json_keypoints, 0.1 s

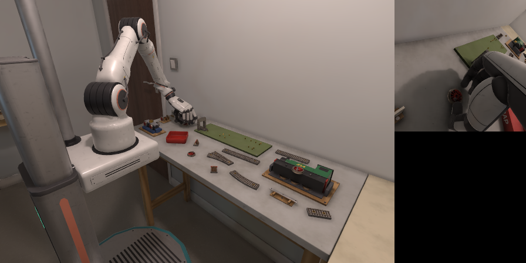R 608 198 857, 0 -2 -100, 36 -93 2, 23, tips 24 35 154, 24 97 157, 9 62 106, -14 57 94, -31 56 84. Camera -232 -722 1376, 65 63 -42, 69 -72 -2
{"arm": {"points": [607.1, 200.0, 977.1, 599.8, 217.9, 856.8, 615.4, 177.9, 857.5], "thumb": [23.5, 35.4, 154.3], "index": [24.1, 97.2, 156.6], "middle": [8.6, 61.9, 105.8], "ring": [-14.0, 56.8, 93.9], "little": [-30.7, 55.8, 84.3]}}

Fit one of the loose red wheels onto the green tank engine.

{"arm": {"points": [607.5, 199.4, 971.6, 600.4, 217.7, 851.3, 616.1, 177.7, 852.0], "thumb": [23.7, 35.1, 154.1], "index": [24.0, 97.0, 156.1], "middle": [8.6, 62.0, 105.9], "ring": [-13.9, 57.0, 94.6], "little": [-30.4, 55.9, 84.2]}}
